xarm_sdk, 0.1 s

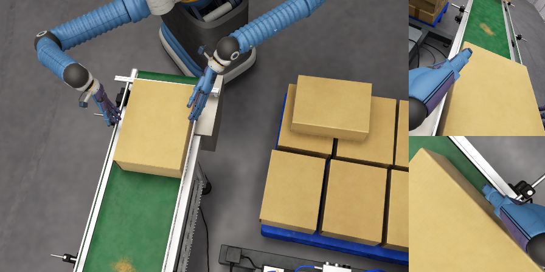R 552 -641 895, 66 63 -41, -25 -34 -91, 31, tips 62 120 83, 27 161 111, 4 172 118, -19 162 112. L 601 -434 906, -55 -71 -44, -83 43 35, 31, tips 62 -120 84, 27 -161 111, 4 -172 118, -18 -163 112. Camera 1377 -682 2343, -36 13 -92, 56 82 -10
right.set_servo_cartesian([552.0, -640.5, 895.2, -114.4, -3.9, -44.6])
right.set_gripper_position(228)
right.move_thumb(62.2, 120.4, 83.5)
right.move_index(26.9, 160.8, 111.1)
right.move_middle(4.2, 172.5, 117.9)
right.move_ring(-18.5, 162.2, 112.3)
left.set_servo_cartesian([600.7, -433.6, 905.9, 141.2, -55.9, -83.6])
left.set_gripper_position(228)
left.move_thumb(61.9, -120.4, 83.7)
left.move_index(27.0, -160.8, 110.9)
left.move_middle(4.5, -172.4, 117.5)
left.move_ring(-18.4, -162.8, 112.4)

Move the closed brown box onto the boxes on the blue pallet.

right.set_servo_cartesian([555.0, -639.4, 893.1, -114.4, -3.9, -44.6])
right.set_gripper_position(227)
right.move_thumb(62.3, 120.5, 83.5)
right.move_index(27.4, 160.7, 110.6)
right.move_middle(4.3, 171.9, 118.3)
right.move_ring(-18.6, 162.2, 112.3)
left.set_servo_cartesian([619.5, -443.5, 904.4, 131.7, -54.6, -68.3])
left.set_gripper_position(227)
left.move_thumb(61.9, -120.5, 83.7)
left.move_index(27.2, -160.3, 111.4)
left.move_middle(4.2, -171.7, 118.0)
left.move_ring(-18.8, -162.6, 112.6)
